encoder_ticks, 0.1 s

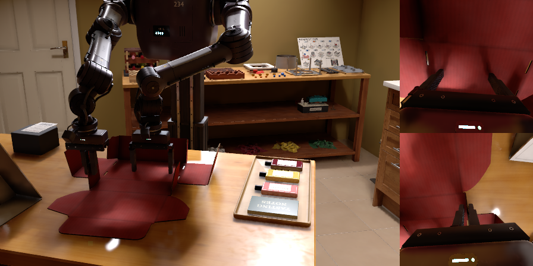R joints 78 -10 -129 14 -72 34 119, 612 -111 966, -9 -1 -100, 5 -100 0, 10. L joints 72 12 -100 72 -71 -13 153, 474 27 925, 0 0 -100, 6 -100 0, 108. Torso joints 896. Base. Camera 1645 437 1445, -93 -20 -31, -21 98 0
2938,1940,580,2210,1233,2434,3399,10,2862,2186,913,2871,1235,1898,3788,108,896,0,0,2048

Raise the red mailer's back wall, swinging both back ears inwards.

2940,1935,537,2214,1252,2473,3423,8,2849,2181,902,2850,1254,1898,3772,108,895,0,0,2048
